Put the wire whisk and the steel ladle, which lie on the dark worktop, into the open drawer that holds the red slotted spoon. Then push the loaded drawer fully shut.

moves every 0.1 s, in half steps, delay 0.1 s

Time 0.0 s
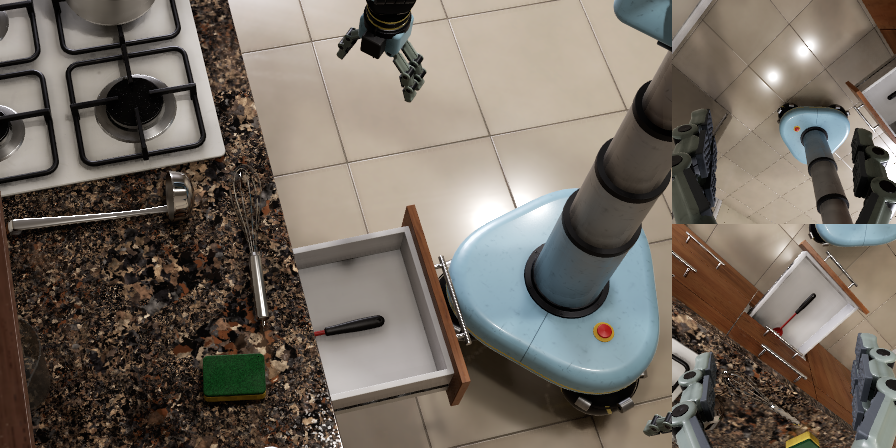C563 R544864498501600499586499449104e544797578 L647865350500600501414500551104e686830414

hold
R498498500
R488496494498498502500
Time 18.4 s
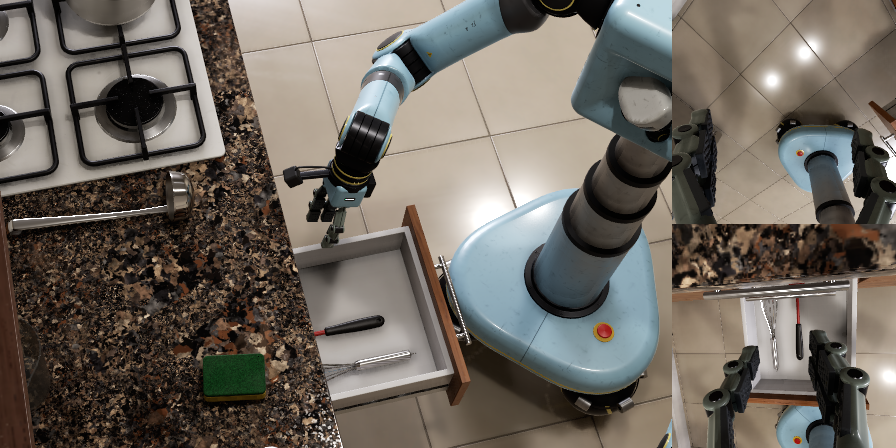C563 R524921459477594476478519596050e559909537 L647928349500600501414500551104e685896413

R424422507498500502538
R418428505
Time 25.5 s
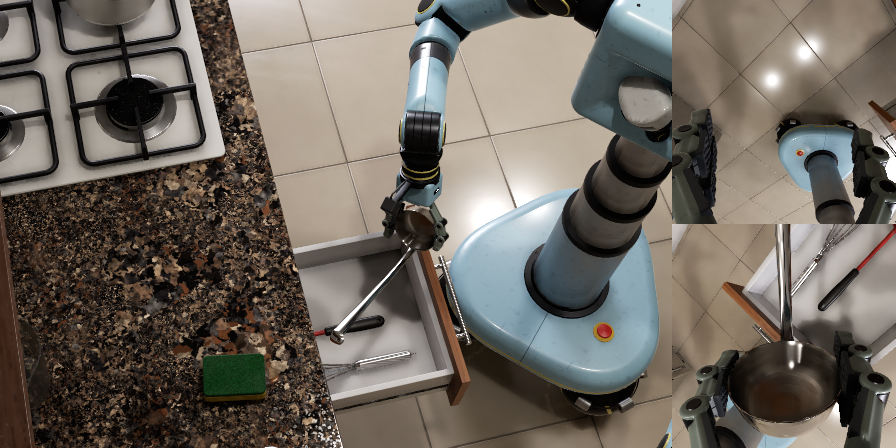C563 R569949469506591458418528550079e583918568 L647928349500600501414500551104e685896413

R517598515523520477500
R502596510523524483500
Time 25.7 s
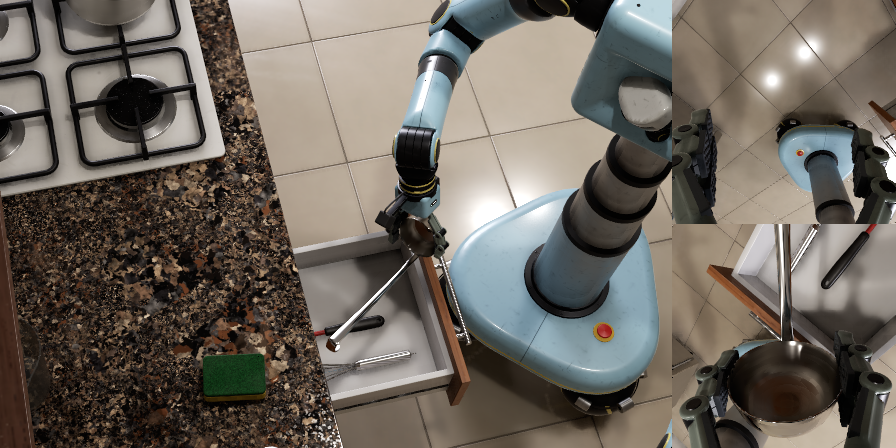C563 R572963471515593467426533558079e590922565 L647928349500600501414500551104e685896413

R486592503521526487500
R470586497518530495500
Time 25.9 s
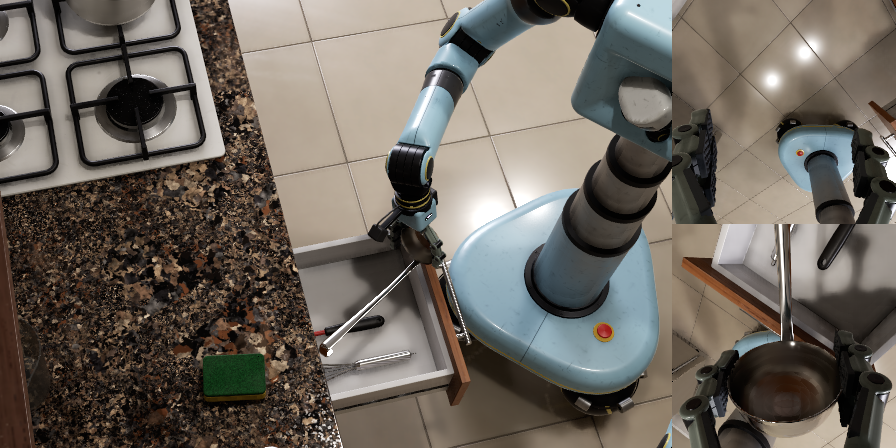C563 R573974472520594474433533567079e594925560 L647928349500600501414500551104e685896413

R460580494514534501500
R460570492510534506500
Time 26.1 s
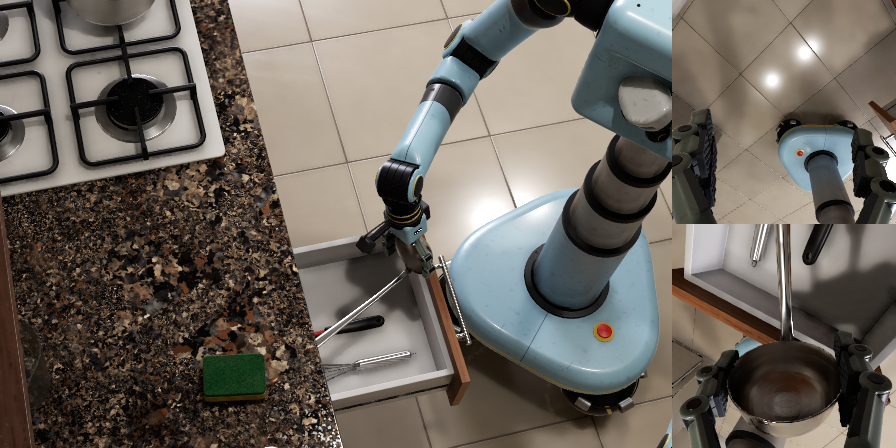C563 R570983472521595478442530576079e595927555 L647928349500600501414500551104e685896413

R464560493506532508500
R470552495504528510500
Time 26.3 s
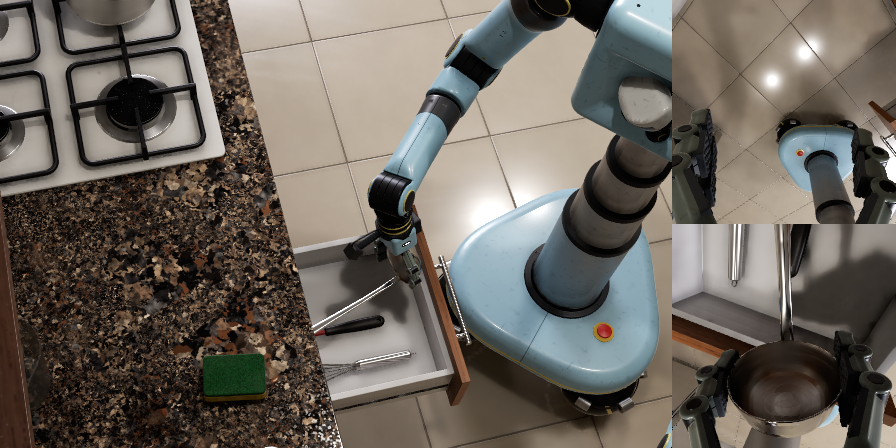C563 R566992471517596480452526584079e596928551 L647928349500600501414500551104e685896413

R476550497502526512500
R482548497498526512500
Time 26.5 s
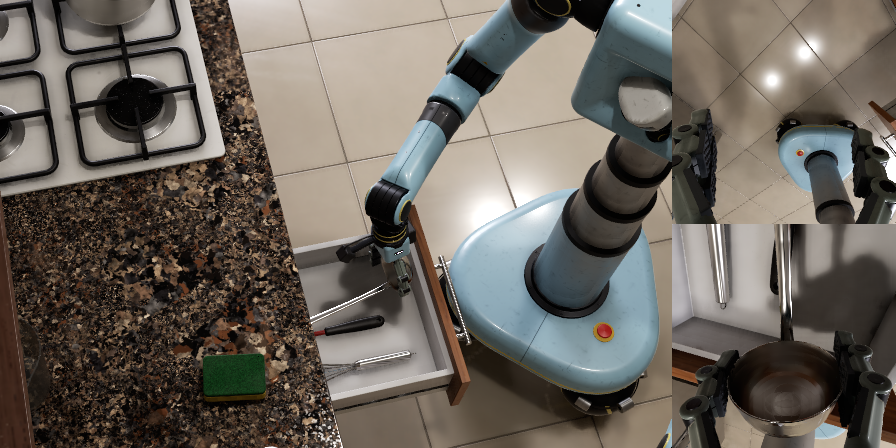C563 R562998470513597480460523589079e597928549 L647928349500600501414500551104e685896413

R486550497496526512500
R488552500496526512500
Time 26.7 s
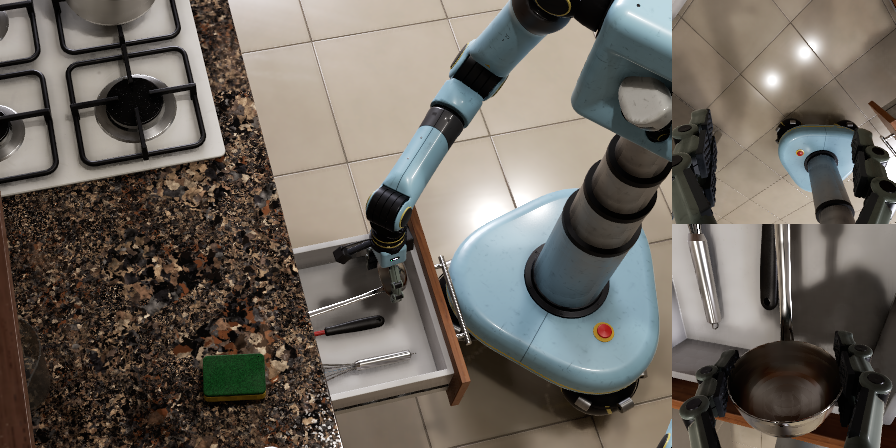C563 R561999470508598479468522592079e599929547 L647928349500600501414500551104e685896413

R490552500496524512500
R494544502496518512500
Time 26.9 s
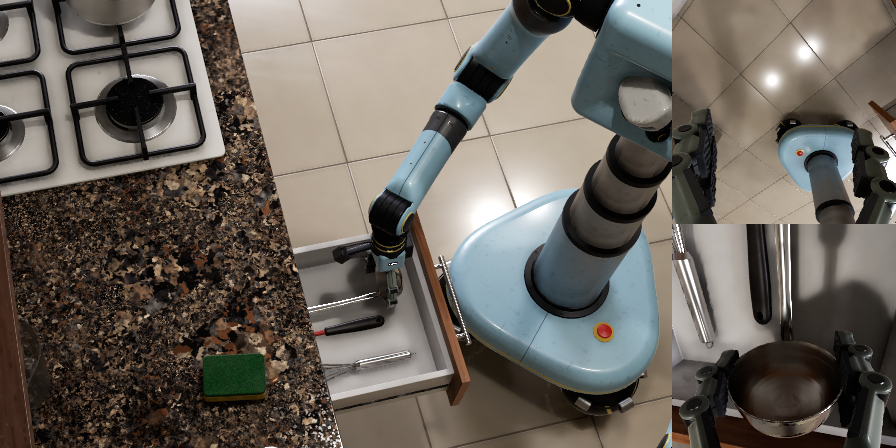C563 R560999470502597478476522595079e601930546 L647928349500600501414500551104e685896413

R496534502496512510500
R498528500496508506500
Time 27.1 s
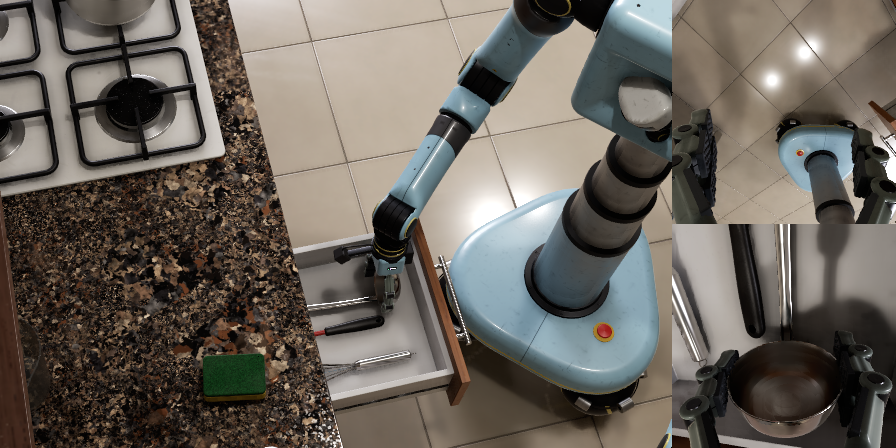C563 R559999470497597477482523596079e602930545 L647928349500600501414500551104e685896413

R498526500
R500514500500502502500
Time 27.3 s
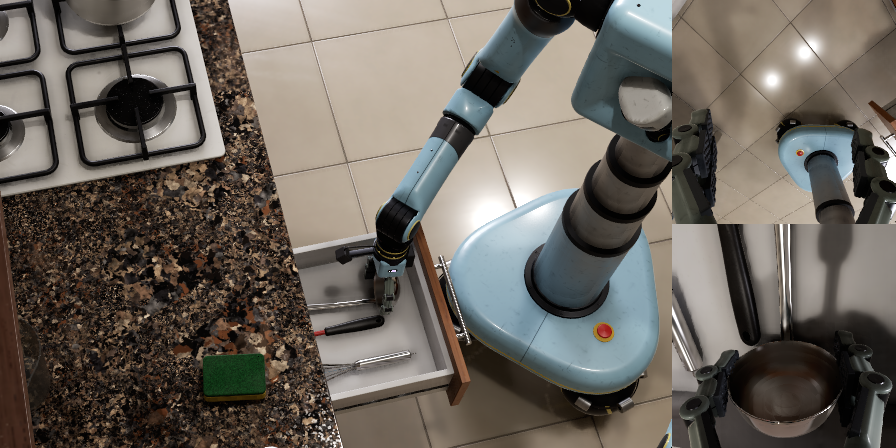C563 R559999470495597476484523596079e603930544 L647928349500600501414500551104e685896413

hold
hold
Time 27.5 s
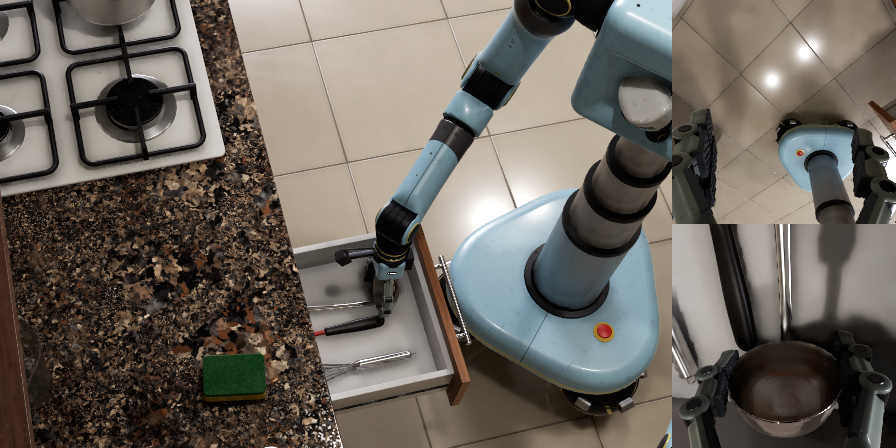C563 R559999470494597475485524596079e603930543 L647928349500600501414500551104e685896413

hold
R500500500500500500514
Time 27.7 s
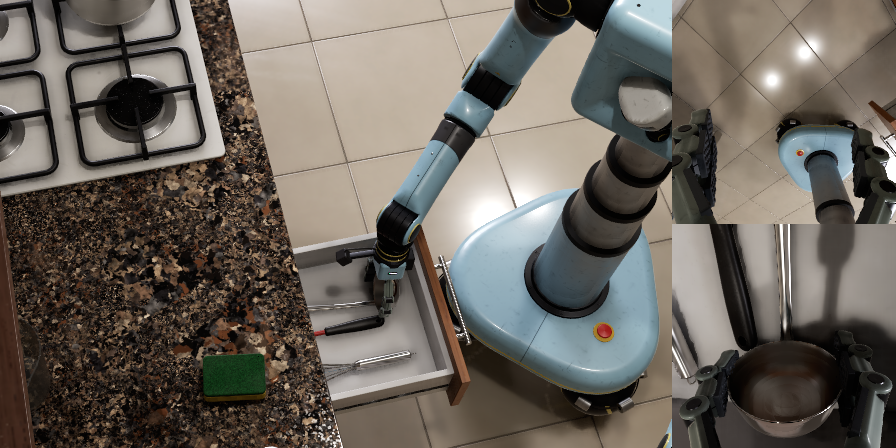C563 R559999470494597476486523596079e604931543 L647928349500600501414500551104e685896413

hold
hold
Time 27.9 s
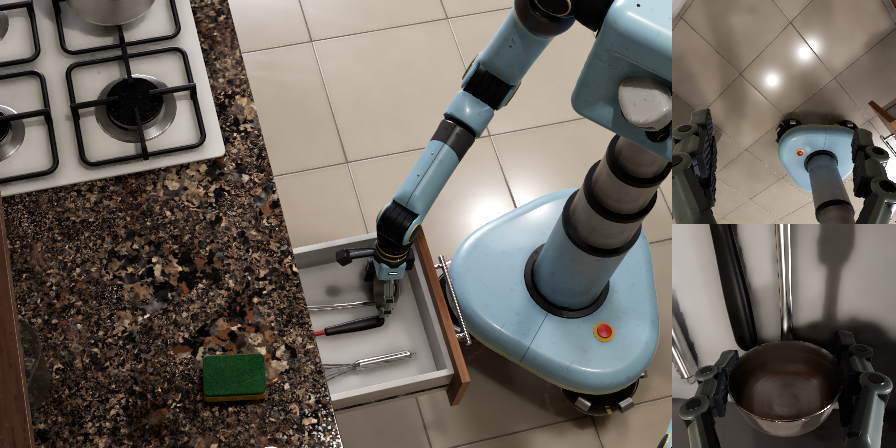C563 R559999470494597476486523596084e604931543 L647928349500600501414500551104e685896413

hold
R500496502
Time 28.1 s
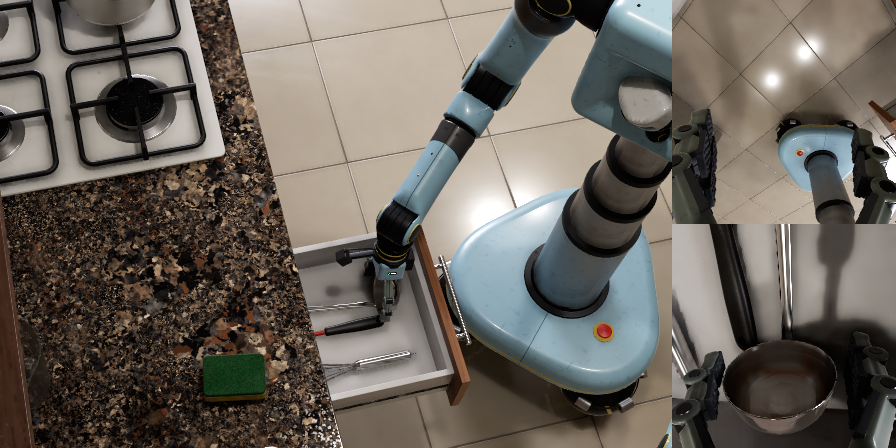C563 R559999470494597476486523596097e604931543 L647928349500600501414500551104e685896413

R494484504504498500500
R488472506508496500500
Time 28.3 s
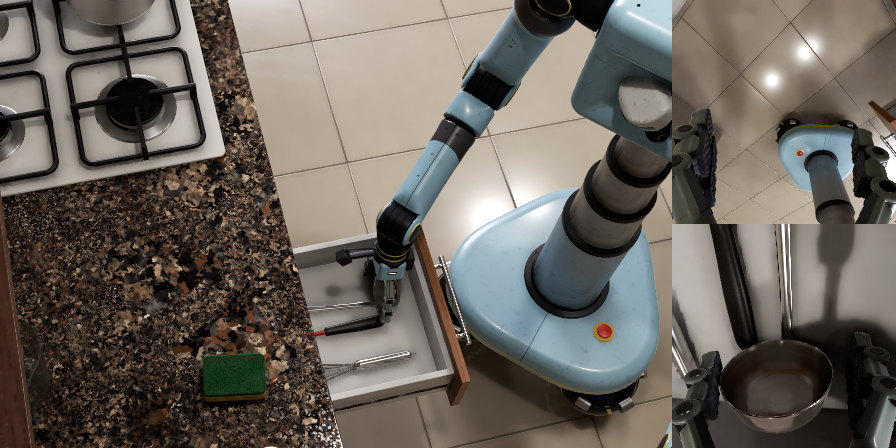C563 R559999470494597476486523596098e604931543 L647928349500600501414500551104e685896413

R480476501512492498500
R474488497516490499500
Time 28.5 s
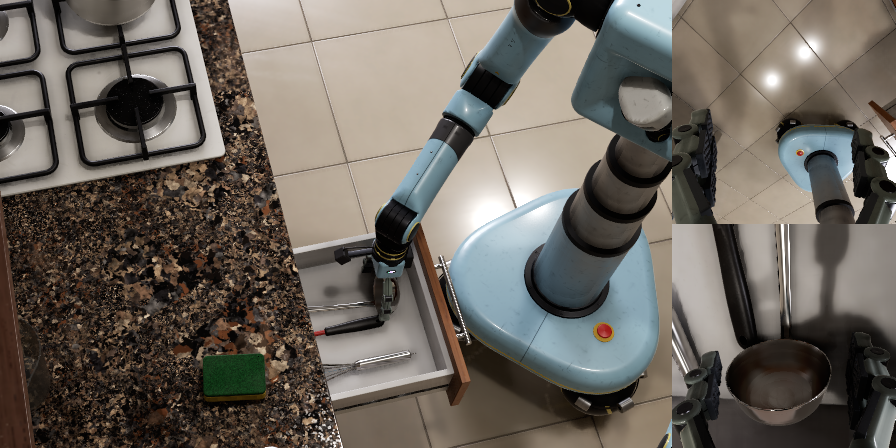C563 R558999471494597478484521597098e603930544 L647928349500600501414500551104e685896413

R464494491522486497500
R458488488526484495500
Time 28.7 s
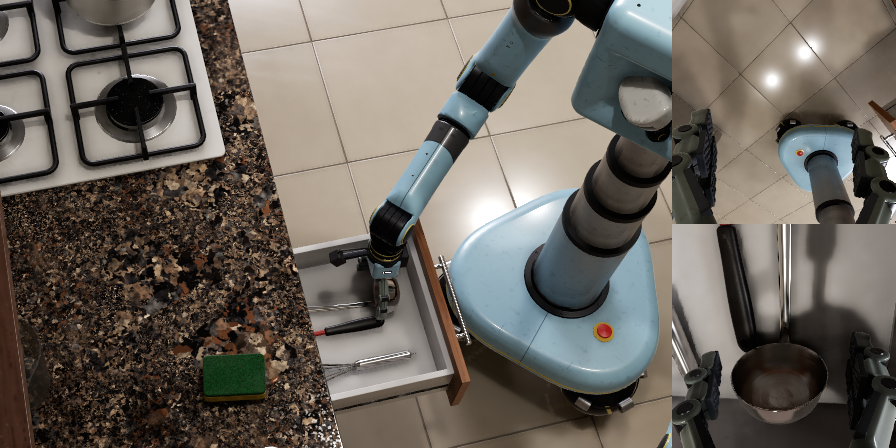C563 R555999470495598483481516597098e600930541 L647928349500600501414500551104e685896413

R456468492526486495500
R462446500522488497460
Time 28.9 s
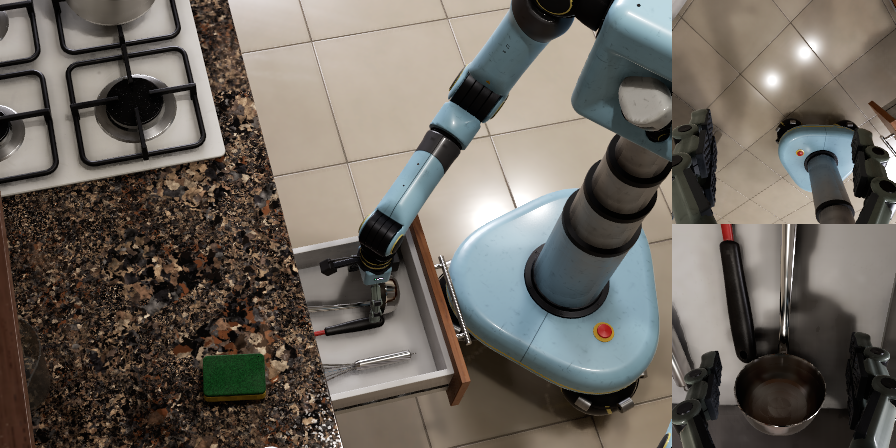C563 R551999469498600492475507597098e596929534 L647928349500600501414500551104e685896413

R493428518510496502460
R531422535498504508460
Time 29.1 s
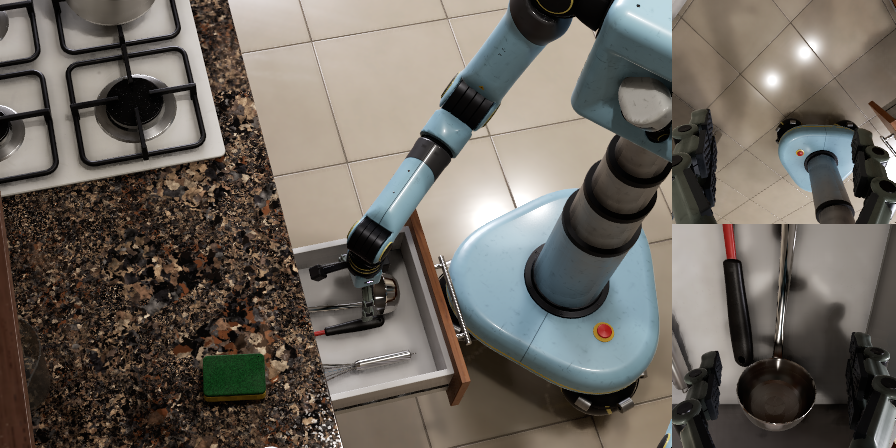C563 R546999469499600500471499596098e592928530 L647928349500600501414500551104e685896413

R560432550496506512460
R574446553498504512460
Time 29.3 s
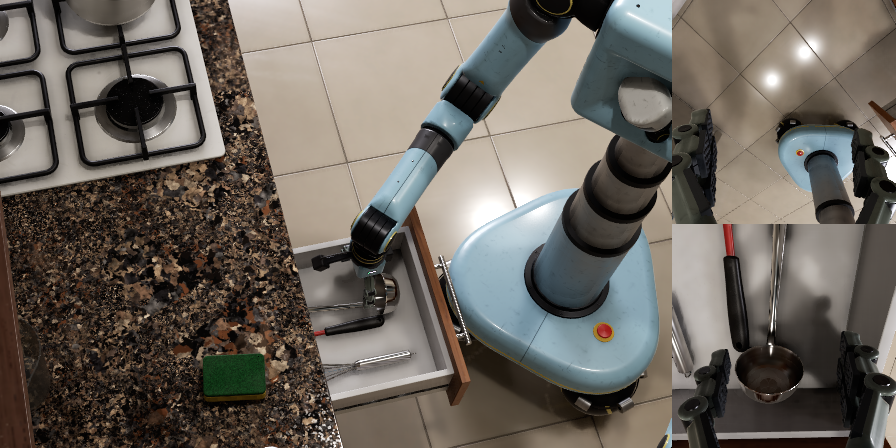C563 R549999472496600500472499596080e595929538 L646928349500600501414500551104e685896413

R584460555498502512460
R588468558498502510460
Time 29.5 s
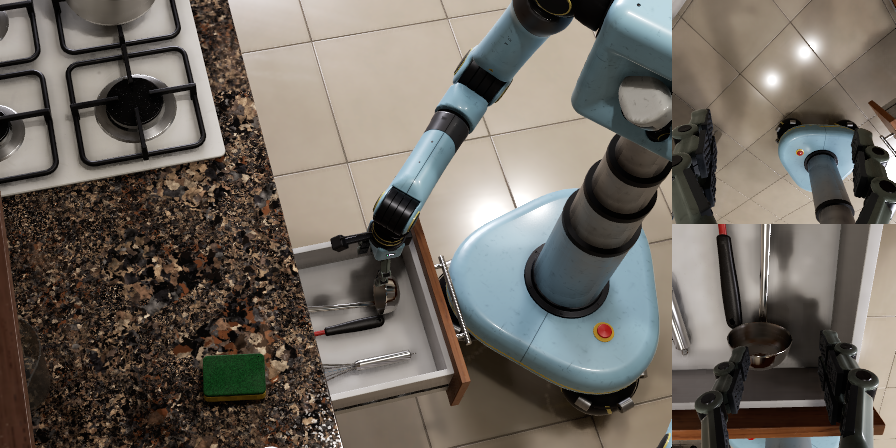C563 R554997476493600499473499596060e602930547 L647928350500600501414500551104e685896413

R590478560498502510462
R590490562496502510500
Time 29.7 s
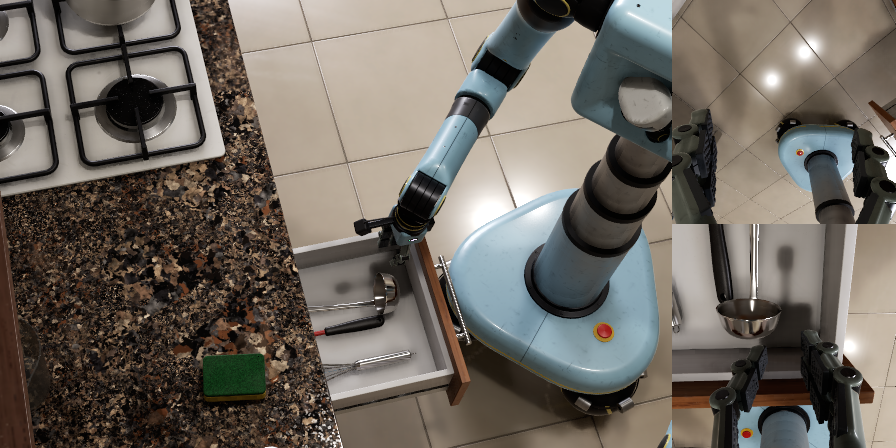C563 R565992484487599498473498596023e611929555 L647928349500600501414500551104e685896413

R592504562496504508500
R588518562496504508500
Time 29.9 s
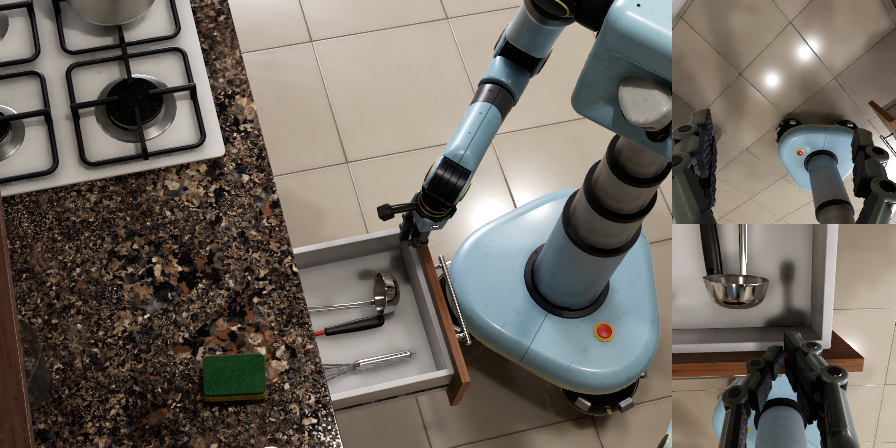C563 R574990490483599497474499597000e622928562 L647928349500600501414500551104e685896413

R570540555496502508500
R550558544496500508500
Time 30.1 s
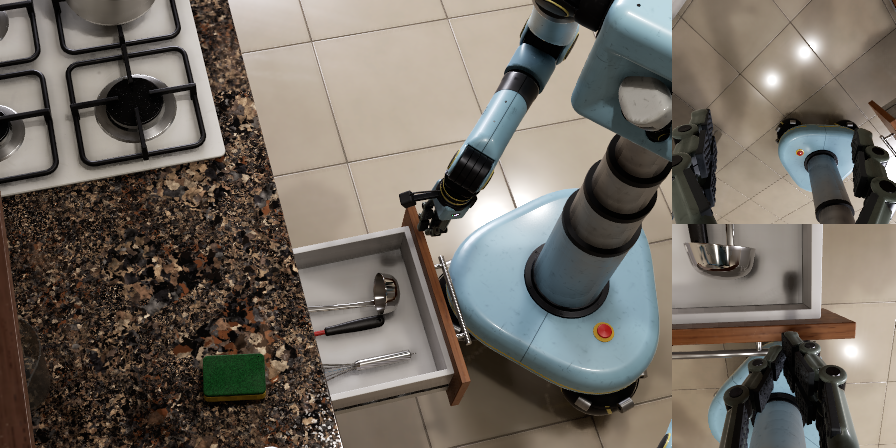C563 R581991495481598496476499597000e635924567 L647928349500600501414500551104e685896413

R523558527496500504500
R504546512498500502500
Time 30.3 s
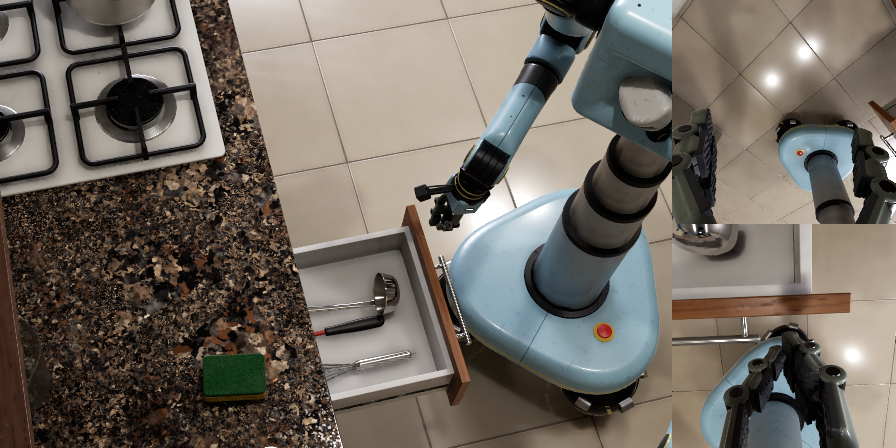C563 R589998501478597494476500597000e642921570 L647928349500600501414500551104e685896413

R496524504
R498508500
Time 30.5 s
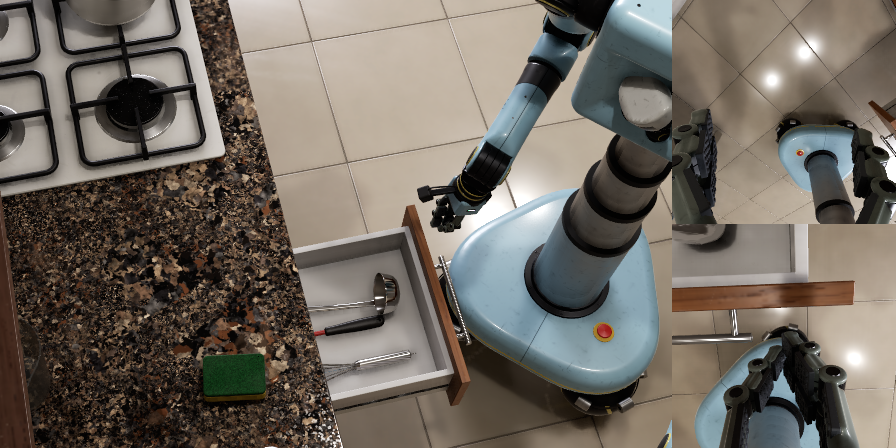C563 R589999503477597493476501597000e642920571 L647928349500600501414500551104e685896413

hold
hold
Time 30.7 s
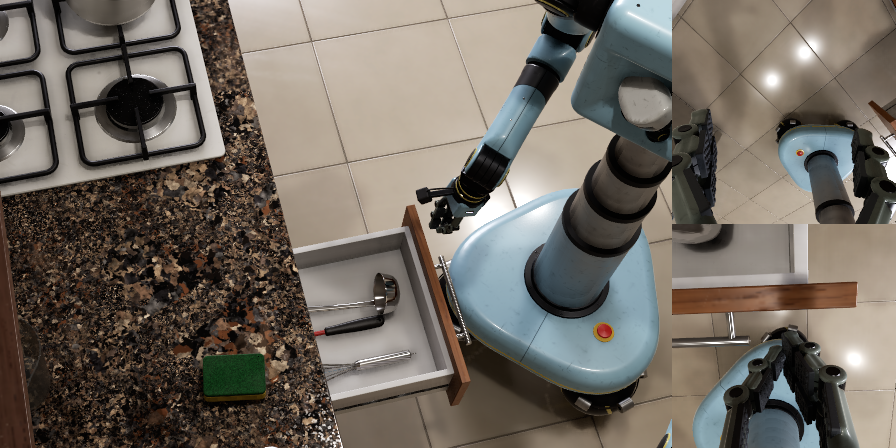C563 R589999503477597493476501597000e641921571 L647928349500600501414500551104e685896413

R482500495498500504500
R464500493498500510500
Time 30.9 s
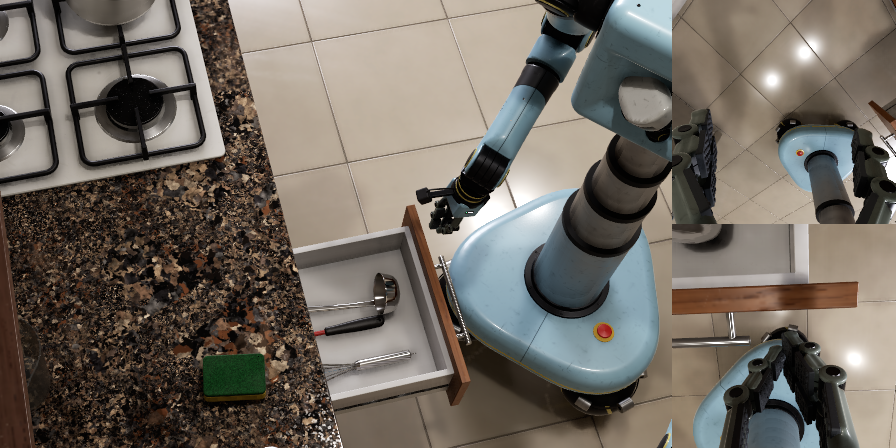C563 R589999502476597493476501597000e641921570 L647928349500600501414500551104e685896413

R456500490498500512500
R454502488496500512500
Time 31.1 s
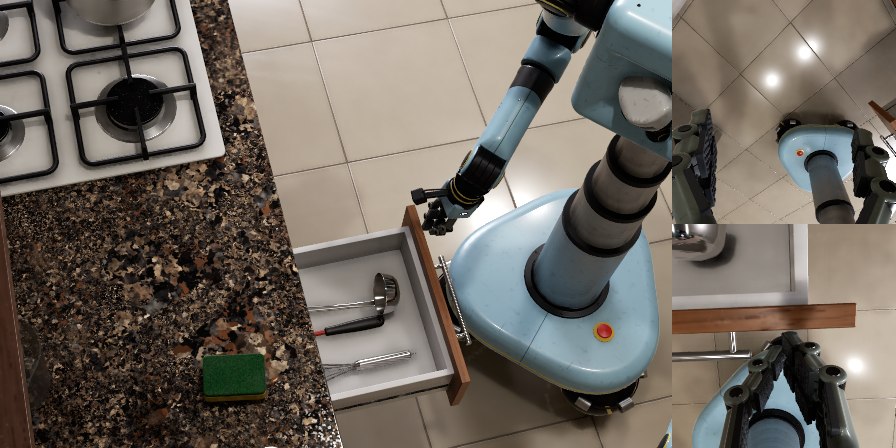C563 R584999502473596492476501597000e639921570 L647928349500600501414500551104e685896413

R443502486495500514500
R433502483495500518500
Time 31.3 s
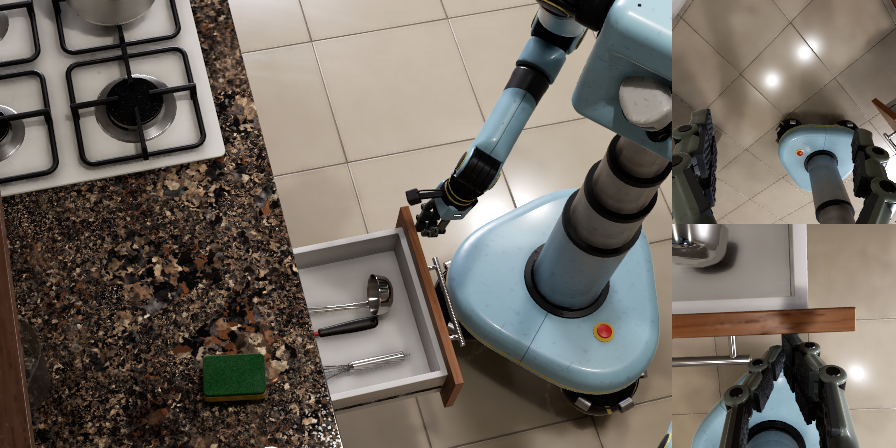C563 R580999500469595491476502597000e636922570 L647928350500600501414500551104e685896413

R417502479495500522500
R405504476495500524500
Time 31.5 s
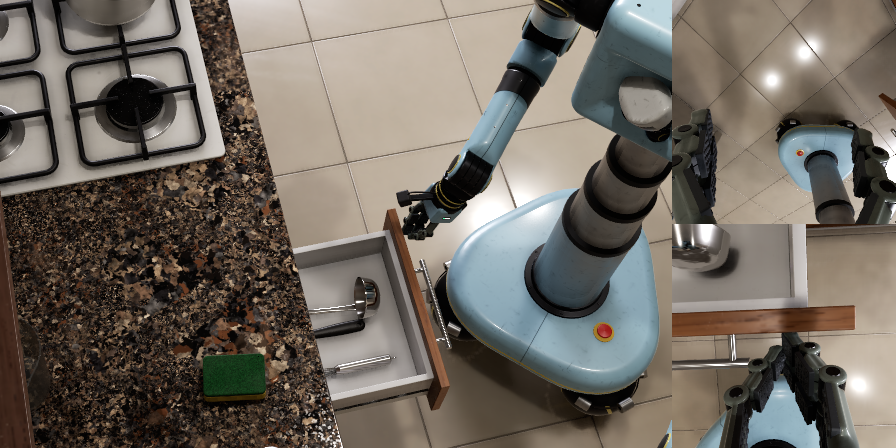C563 R573999499463592489476502597000e632923569 L647928349500600501414500551104e685896413

R399504474493500526500
R399504474493500528500
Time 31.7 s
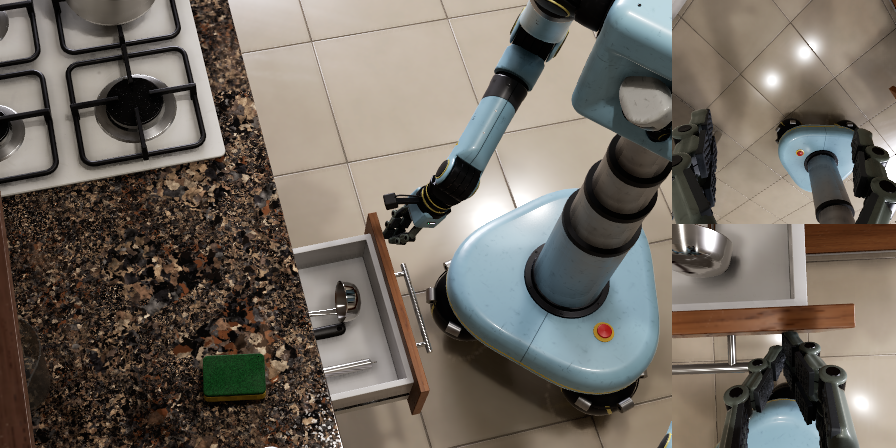C563 R562999496455588488476501597000e627925568 L647928349500600501414500551104e685896413

R401502474493500528500
R401502474493500526500
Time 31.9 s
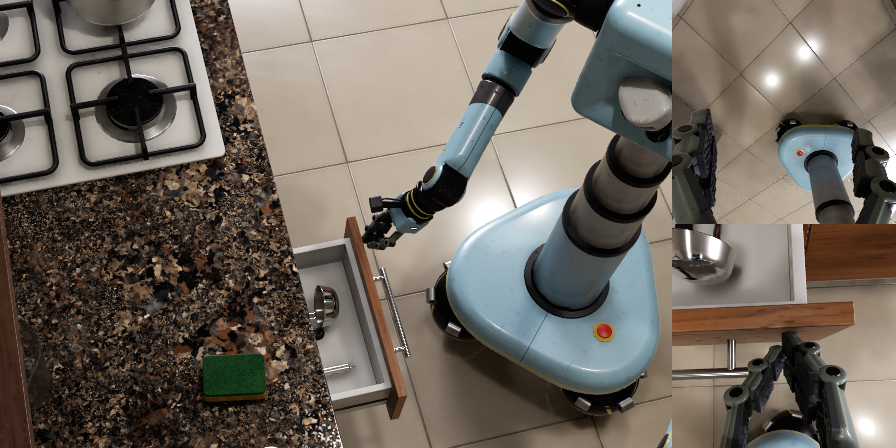C563 R552999493446583486476501597000e621927565 L647928349500600501414500551104e685896413

R401502474493500526500
R401502474493498526500
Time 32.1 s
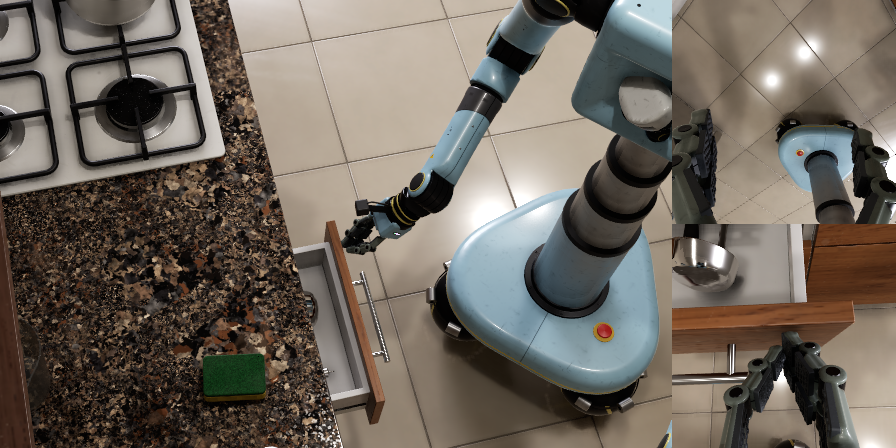C563 R541999491438577484476502597000e616928562 L647928349500600501414500551104e685896413

R405502474495500524500
R411502476495500522500
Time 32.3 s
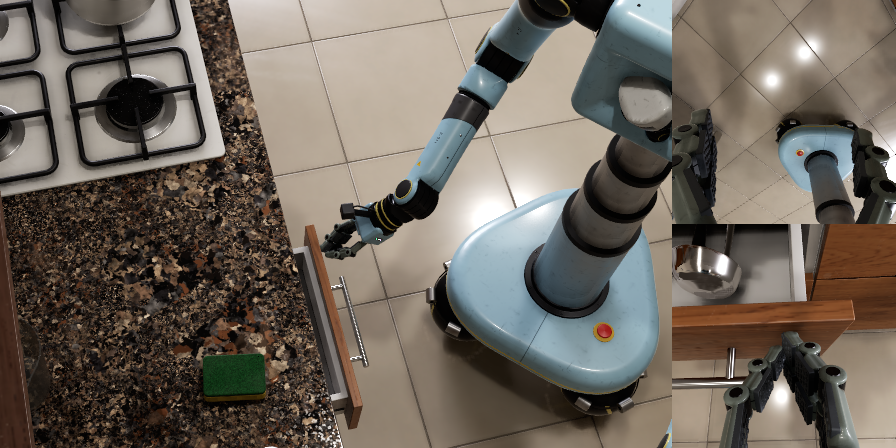C563 R530999488432570481476502597000e610929558 L647928349500600501414500551104e685896413

R423502479495500520500
R433502481495500518500
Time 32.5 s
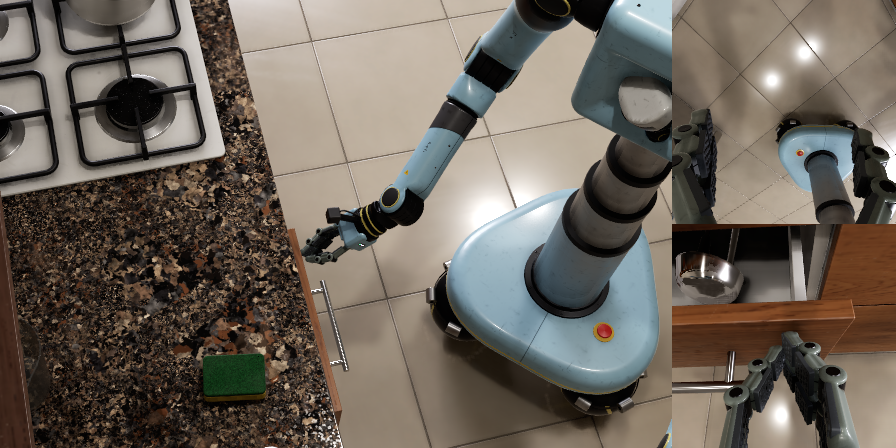C563 R521999485426564480476502597000e605929553 L647928349500600501414500551104e685896413

R439502484495500516500
R443500484497500514500
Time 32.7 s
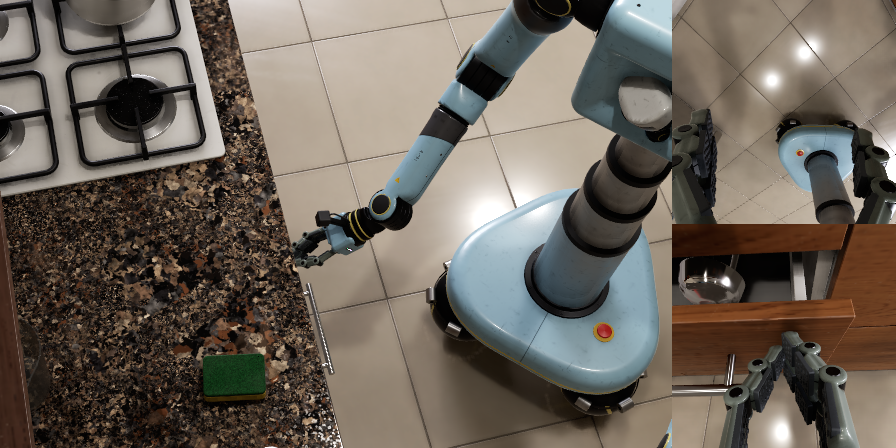C563 R514999484422559479476502597000e601929548 L647928349500600501414500551104e685896413

R451500486498500510500
R458500488498500506500
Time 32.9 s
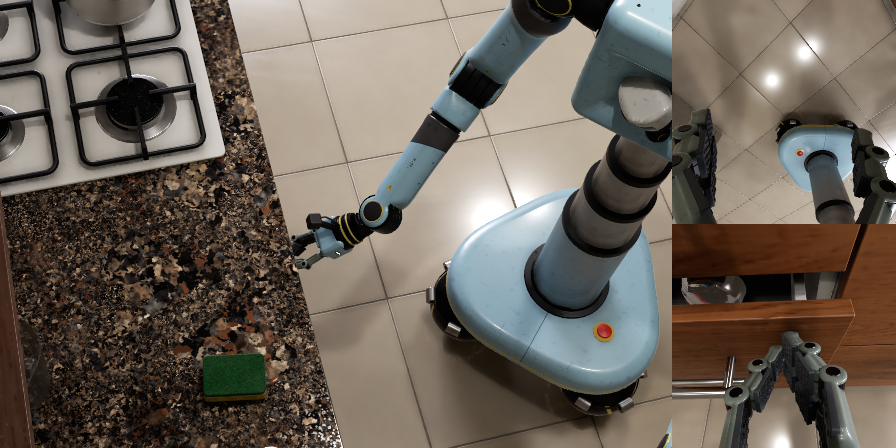C563 R508999482419555478475502597000e597929543 L647928349500600501414500551104e685896413

R464500493
R470500493
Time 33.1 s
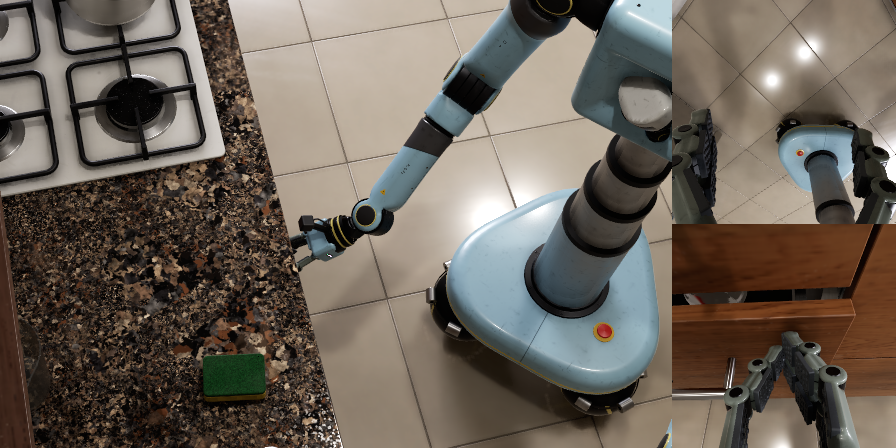C563 R504999481418553478475502597000e594929540 L647928349500600501414500551104e685896413

R482500495
hold
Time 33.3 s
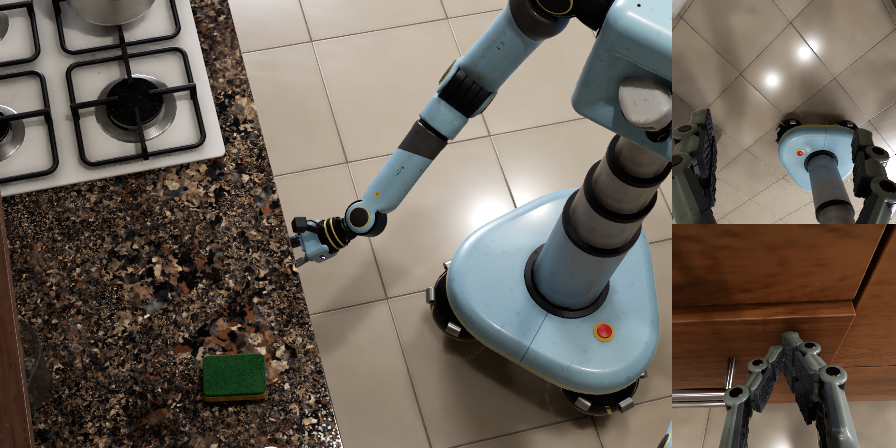C563 R501999480418553478475502597000e592928537 L647928349500600501414500551104e685896413

hold
hold
hold
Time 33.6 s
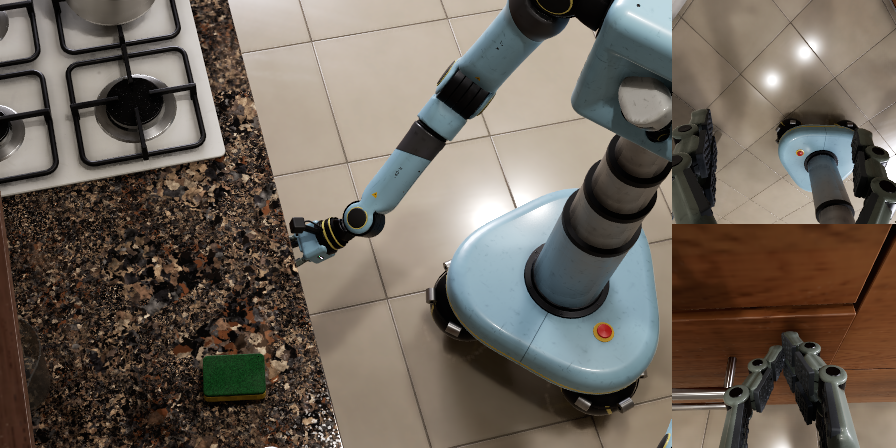C563 R501999480418553478475502597000e591928537 L647928349500600501414500551104e685896413

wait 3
R498500500
R494500500
